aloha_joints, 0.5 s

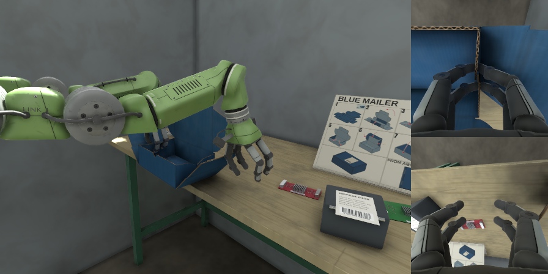R joints 9 15 56 37 31 -111 -64, 655 -315 895, 25 -14 -96, 1 99 -14, 54, tips 18 -36 146, 18 35 146, -18 36 146, -18 -35 147. L joints -8 11 61 28 38 -117 -42, 610 122 850, 9 0 -100, 0 100 0, 0, tips 19 1 142, 18 -13 144, -18 -7 138, -18 7 138. Torso joints 677. Base. Camera 169 -699 1165, 62 74 -28, 77 -64 1
[-0.148, 0.194, 1.068, 0.491, 0.670, -2.039, -0.740, 0.00, 0.019, 0.001, 0.142, 0.018, -0.013, 0.144, -0.018, -0.007, 0.138, -0.018, 0.007, 0.138, 0.161, 0.263, 0.971, 0.641, 0.540, -1.946, -1.117, 0.43, 0.018, -0.036, 0.146, 0.018, 0.035, 0.146, -0.018, 0.036, 0.146, -0.018, -0.035, 0.147, 0.677, 0.000, 0.000, 0.000]

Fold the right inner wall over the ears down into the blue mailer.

[-0.148, 0.203, 1.051, 0.483, 0.666, -2.031, -0.743, 0.00, 0.019, -0.016, 0.131, 0.018, 0.001, 0.139, -0.018, 0.006, 0.132, -0.018, -0.007, 0.132, 0.107, 0.236, 1.023, 0.655, 0.508, -1.997, -1.044, 0.43, 0.018, -0.036, 0.147, 0.018, 0.035, 0.146, -0.018, 0.036, 0.146, -0.018, -0.035, 0.146, 0.677, 0.000, 0.000, 0.000]
